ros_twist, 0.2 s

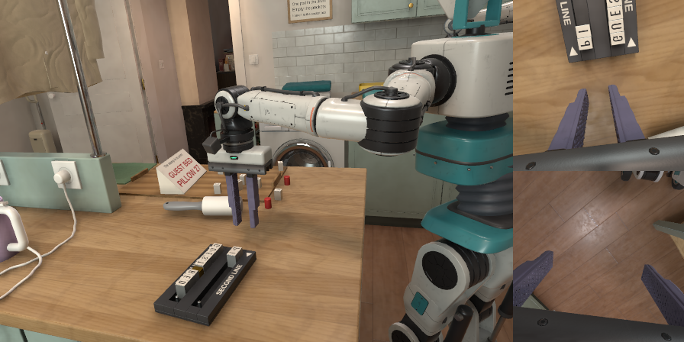R 374 -343 174, 0 0 -100, 0 100 0, 128. L 135 628 67, 0 1 -100, 77 64 0, 30. Base. Camera -518 904 433, 85 -41 -34, -46 -89 -8

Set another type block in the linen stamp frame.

right_twist: {linear: {x: 0.000, y: 0.000, z: 0.000}, angular: {x: 0.00, y: 0.00, z: 0.00}}
right_gripper: {position: 0.128}
left_twist: {linear: {x: 0.196, y: -0.198, z: 0.002}, angular: {x: 0.00, y: 0.00, z: 0.00}}
left_gripper: {position: 0.030}
cmd_vel: {linear: {x: 0.000, y: 0.000}, angular: {z: 0.00}}
